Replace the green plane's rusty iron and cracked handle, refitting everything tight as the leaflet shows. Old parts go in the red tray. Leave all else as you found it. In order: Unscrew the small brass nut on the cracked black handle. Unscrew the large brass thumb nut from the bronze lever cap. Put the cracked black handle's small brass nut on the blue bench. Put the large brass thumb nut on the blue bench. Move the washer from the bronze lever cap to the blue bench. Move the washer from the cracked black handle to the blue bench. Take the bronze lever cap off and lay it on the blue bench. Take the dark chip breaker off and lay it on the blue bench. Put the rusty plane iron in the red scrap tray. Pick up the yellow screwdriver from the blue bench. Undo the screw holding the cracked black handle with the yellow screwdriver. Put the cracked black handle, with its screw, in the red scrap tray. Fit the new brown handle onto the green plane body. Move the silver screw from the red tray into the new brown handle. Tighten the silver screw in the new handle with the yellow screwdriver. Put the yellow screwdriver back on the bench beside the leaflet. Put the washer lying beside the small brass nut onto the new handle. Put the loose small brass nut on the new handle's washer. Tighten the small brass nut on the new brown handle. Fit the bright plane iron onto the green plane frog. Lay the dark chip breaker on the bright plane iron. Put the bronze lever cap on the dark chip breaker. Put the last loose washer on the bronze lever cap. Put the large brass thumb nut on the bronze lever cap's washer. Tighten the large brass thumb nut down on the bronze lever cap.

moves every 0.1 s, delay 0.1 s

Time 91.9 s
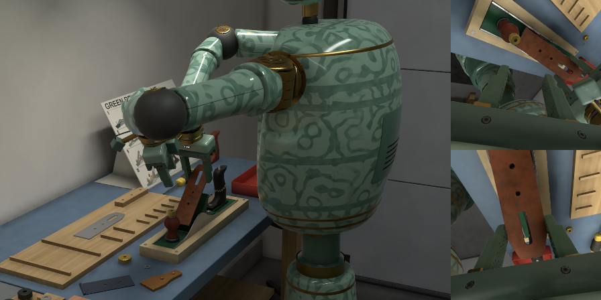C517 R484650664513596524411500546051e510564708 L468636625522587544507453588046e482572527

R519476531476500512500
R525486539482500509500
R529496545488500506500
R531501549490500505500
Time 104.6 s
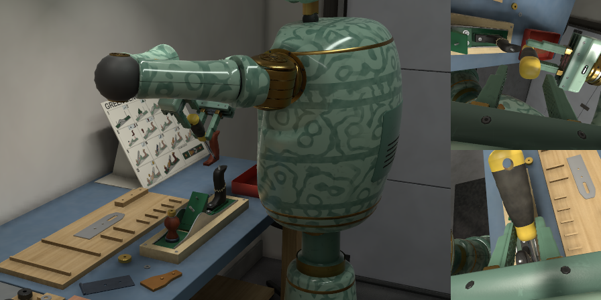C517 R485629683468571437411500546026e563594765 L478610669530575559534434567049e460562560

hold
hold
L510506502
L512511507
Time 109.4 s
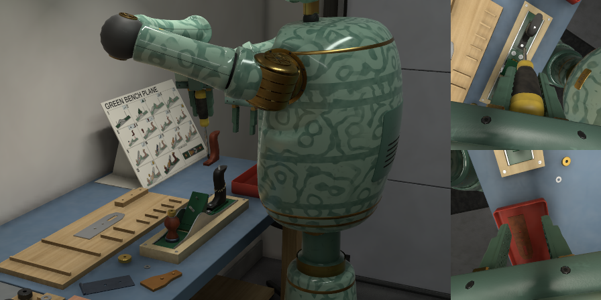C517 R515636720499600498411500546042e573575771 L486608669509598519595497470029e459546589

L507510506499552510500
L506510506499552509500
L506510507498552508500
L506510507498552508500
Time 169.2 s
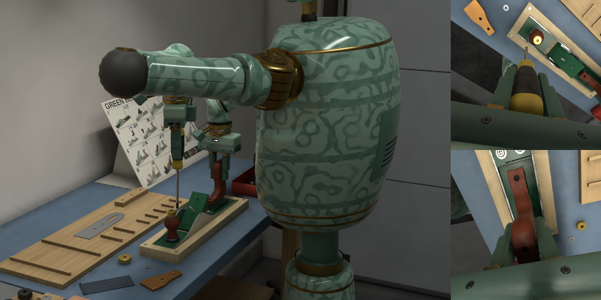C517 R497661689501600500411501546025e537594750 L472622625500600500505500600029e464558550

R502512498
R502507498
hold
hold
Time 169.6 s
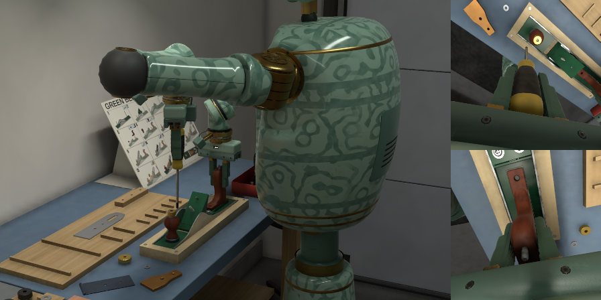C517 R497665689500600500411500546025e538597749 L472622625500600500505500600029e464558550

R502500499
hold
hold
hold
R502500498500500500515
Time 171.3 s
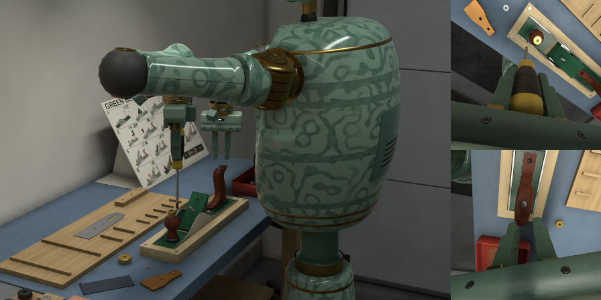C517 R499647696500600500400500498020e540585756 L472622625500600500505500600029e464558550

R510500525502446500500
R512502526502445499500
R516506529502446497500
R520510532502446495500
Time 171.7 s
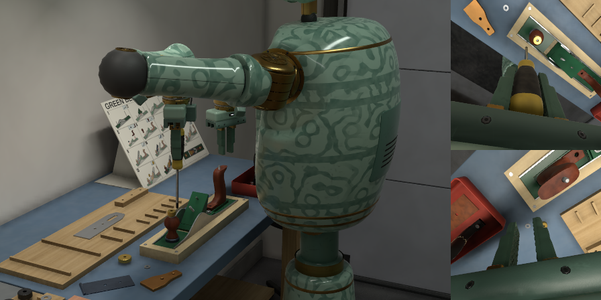C517 R502647708501600501430502429020e551590762 L472622625500600500505500600029e464558550

R523514535502446493500
R526516537502446491500
R527518537500447490500
R526519535499448490500
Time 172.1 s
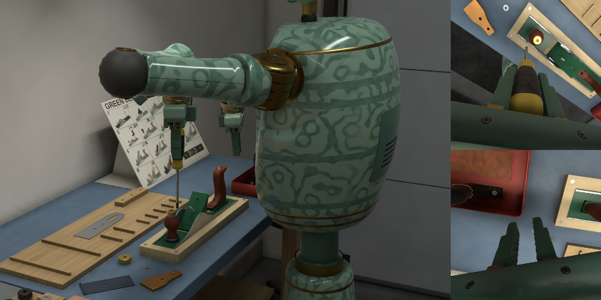C517 R512653724511599506498506400020e565593766 L472622625500600500505500600029e464558550

R522525529499459491500
R518532521499472494500e502524491
R513531512500485497500
R509525505
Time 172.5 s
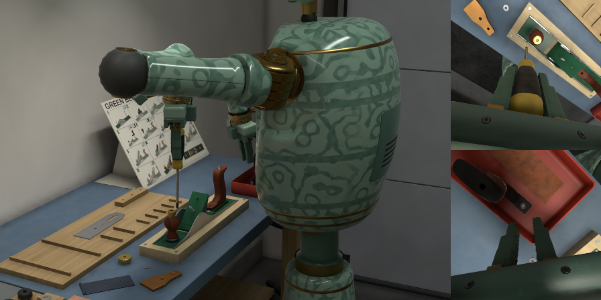C517 R520664736519598510548500412020e577598767 L472622625500600500505500600029e464558550

R504515501
hold
hold
hold
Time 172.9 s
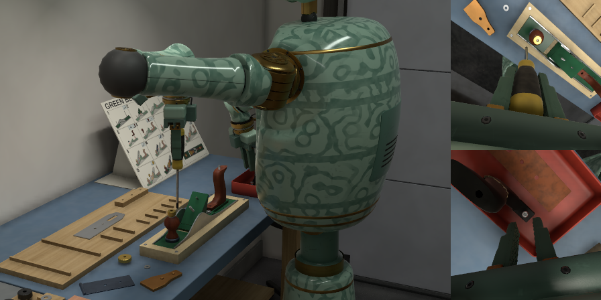C517 R521669737519598511549500413020e580601766 L472622625500600500505500600029e464558550

hold
R502501498500499500500
R501501498
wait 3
R503509500
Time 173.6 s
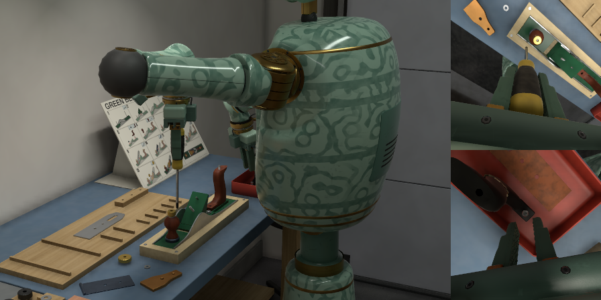C517 R521669737519598511550500413020e579602766 L472622625500600500505500600029e464558550

R504517501
R506525501
R505526502
R505522503
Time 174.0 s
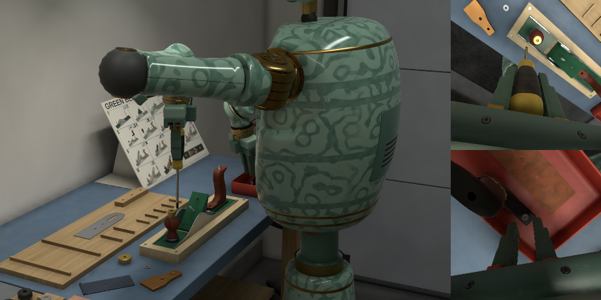C517 R522675737519598510550500413020e580604765 L472622625500600500505500600029e464558550

R504515502
R503508501
hold
hold
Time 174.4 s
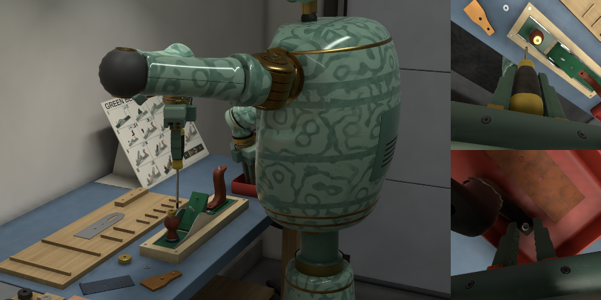C517 R523681738519598510550500413020e582607764 L472622625500600500505500600029e464558550

R502501500501501500480
hold
hold
hold
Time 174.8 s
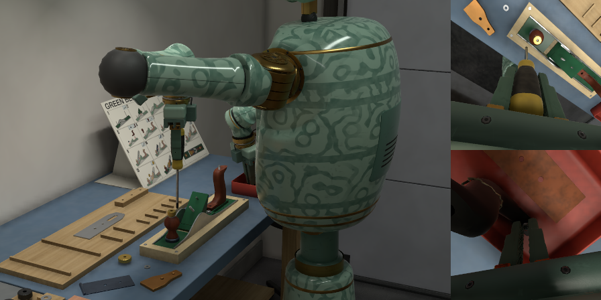C517 R523681738519598511549500413009e581607764 L472622625500600500505500600029e464558550

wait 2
R502494499
R502486498
R501476495
R499470490500499500500
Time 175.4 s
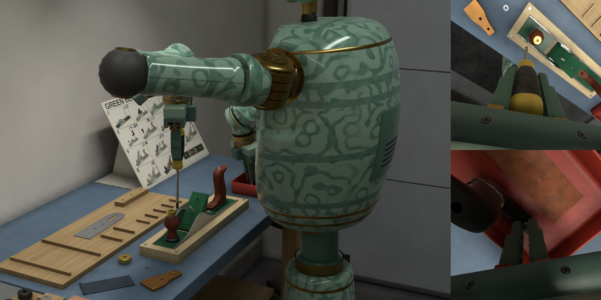C517 R523678738519598511549500413009e581605764 L472622625500600500505500600029e464558550

R489467481500497500500
R478469471500495500500
R465478461500492500500
R456487456500491501500
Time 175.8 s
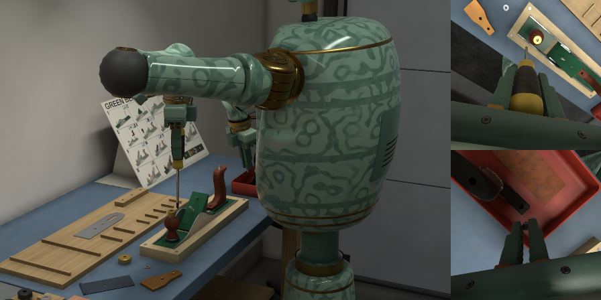C517 R518666732518598511551500414009e574601765 L472622625500600500505500600029e464558550

R453493454499491501500
R453494454499491502500
R456494453499490502500
R460494450500490502500
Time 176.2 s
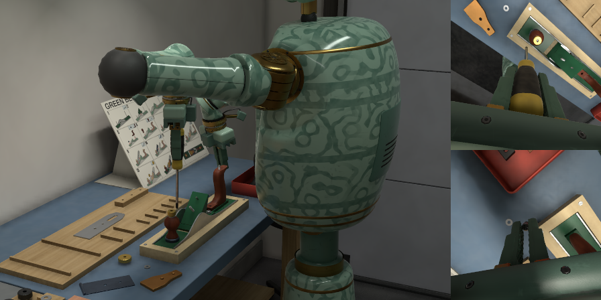C517 R498662716517598512561500421009e549602755 L472622625500600500505500600029e464558550

R468495445500491502500
R477497440499491502500
R489498438499492501500
R500500441500493501500e476511451
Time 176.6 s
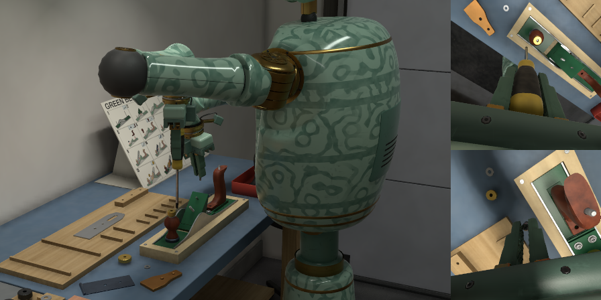C517 R483661695515598515570500429009e530602739 L472622625500600500505500600029e464558550

R517504453500496501500e488514465
R530507467
R527511484
R514514495
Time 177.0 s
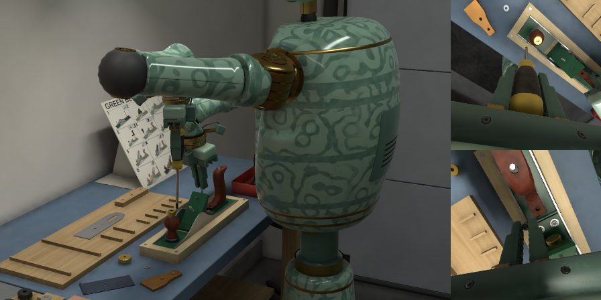C517 R487662677514598516574501433009e524604727 L472622625500600500505500600029e464558550

R505511499
hold
hold
hold
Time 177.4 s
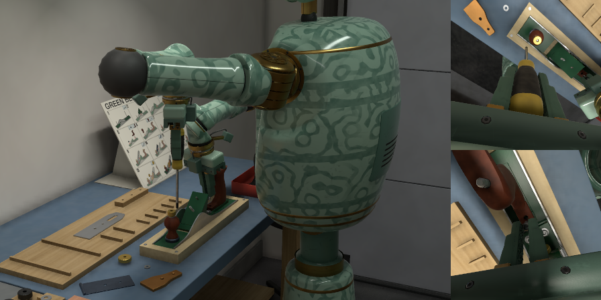C517 R490667676514598515574500433009e526608727 L472622625500600500505500600029e464558550

hold
hold
R503506500
R504513501
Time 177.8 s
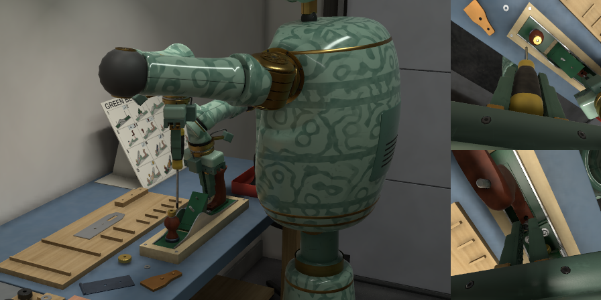C517 R491667676514598515574500433009e526608727 L472622625500600500505500600029e464558550

R504515501
R502512499
R502506498
R502505499
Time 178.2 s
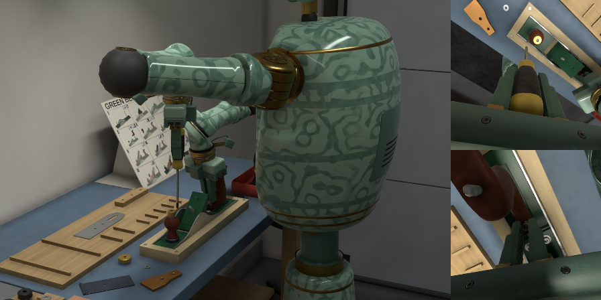C517 R491671677514598516575500433009e528611727 L472622625500600500505500600029e464558550

hold
hold
R502503499
R502500498
R502499498
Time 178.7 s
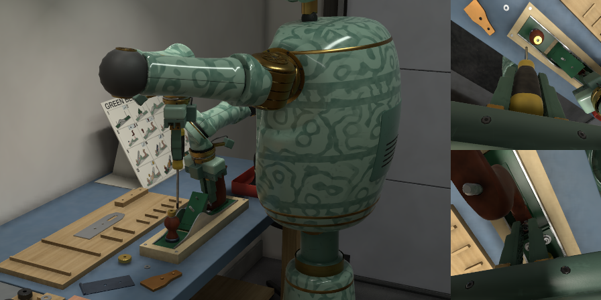C517 R491671677514598515575500433009e528611727 L472622625500600500505500600029e464558550

hold
R502500499
R501501499
hold
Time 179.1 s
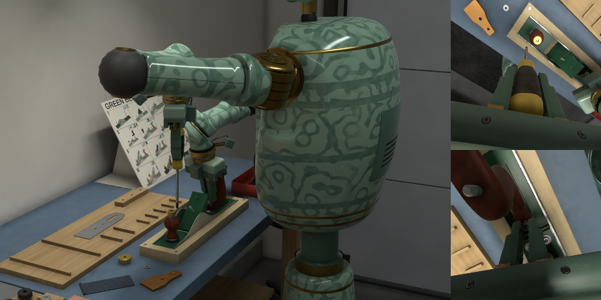C517 R491671677514598515574500433009e528611727 L472622625500600500505500600029e464558550

R502501498
hold
R502501497
hold
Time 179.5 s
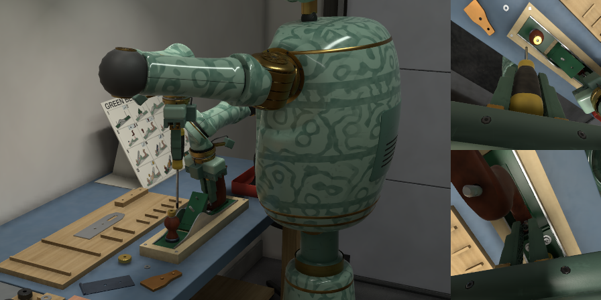C517 R491671677514598516574500433009e528611727 L472622625500600500505500600029e464558550

R502501496
R501501495
hold
R500500496
R501500498
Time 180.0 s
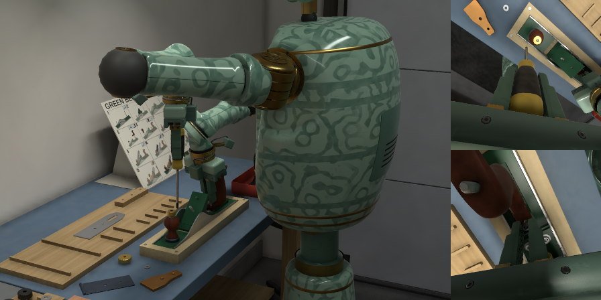C517 R491671676514598516574500433009e528611727 L472622625500600500505500600029e464558550

R502499499
R503501499
R502501498
R501502498
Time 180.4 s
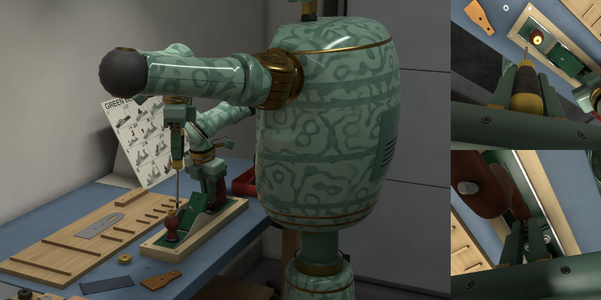C517 R491672676514598515574500433009e528611727 L472622625500600500505500600029e464558550

hold
R501501498
R501501498
R501502498
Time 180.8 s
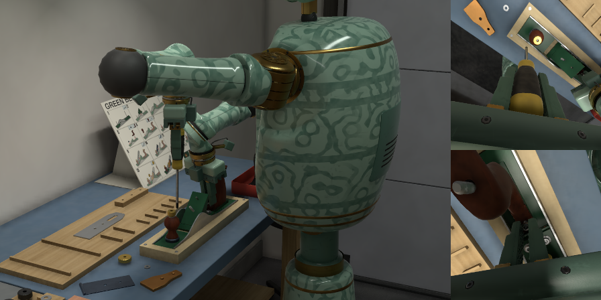C517 R491673676514598515574500433009e528612726 L472622625500600500505500600029e464558550

R501502498500500501500
R501502498
R502502499
R502501499501500501500
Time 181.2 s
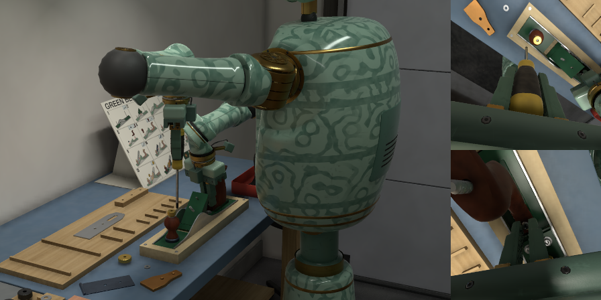C517 R491674676513598515574500433009e529613726 L472622625500600500505500600029e464558550

R502502499
hold
hold
hold
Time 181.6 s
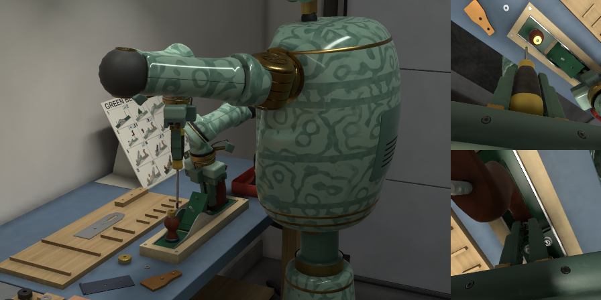C517 R491674676513598516574501433009e529613726 L472622625500600500505500600029e464558550

R501502499
R501501499500500501500
R502499499
hold
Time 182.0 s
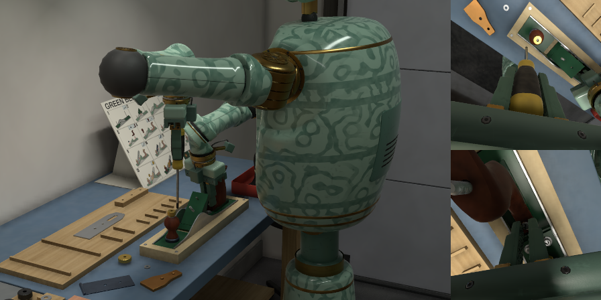C517 R491674676512598515574501433009e529613726 L472622625500600500505500600029e464558550

R502499499501500500500
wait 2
R501500499
R501501499
hold
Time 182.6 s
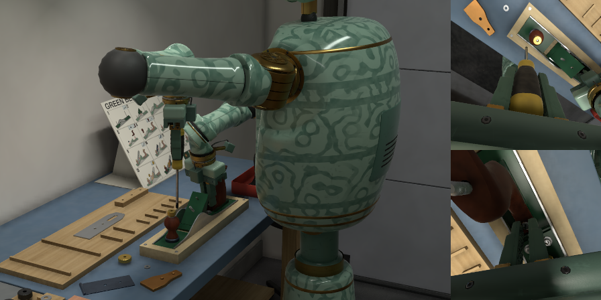C517 R491674676513598516574501433009e529613726 L472622625500600500505500600029e464558550

hold
hold
R501499499
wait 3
R502499498
hold
hold
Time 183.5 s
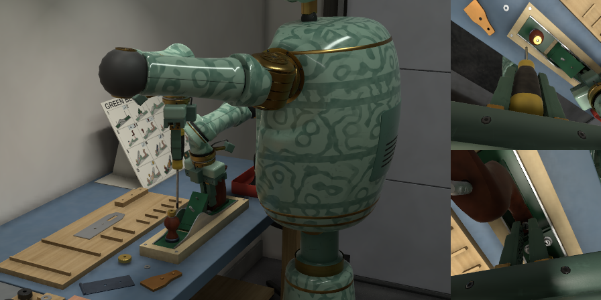C517 R491674676513598516574501433009e529613726 L472622625500600500505500600029e464558550

hold
R502499498500500500511
hold
hold
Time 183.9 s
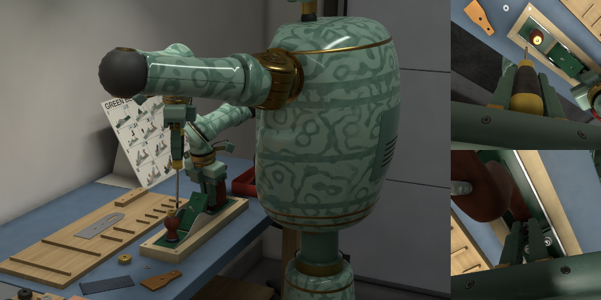C517 R491674676513598516574501433015e529613726 L472622625500600500505500600029e464558550

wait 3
R501498498
R500491497
R498482496
R496472495501503501500
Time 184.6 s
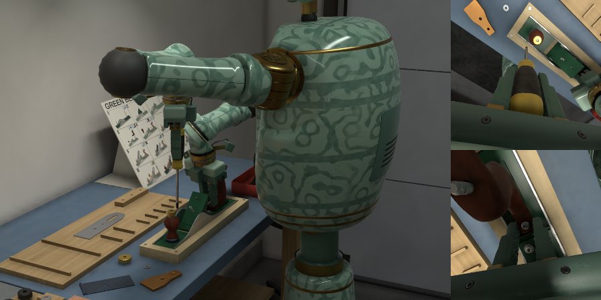C517 R491673676513598515574501433020e528612727 L472622625500600500505500600029e464558550

R495464496501510502524
R492461503502525505500
R492462511502540508500
R495465518502550509500
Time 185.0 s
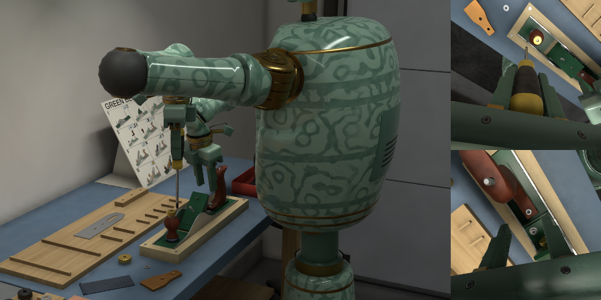C517 R488659676512598515562504422044e523601729 L472622625500600500505500600029e464558550

R502469522502553509500 L506500502
R512475526502554509500 L509499509
R520480529502554508500e520485532 L513499519500500500500
R525483532501554507500 L519498535500499500500
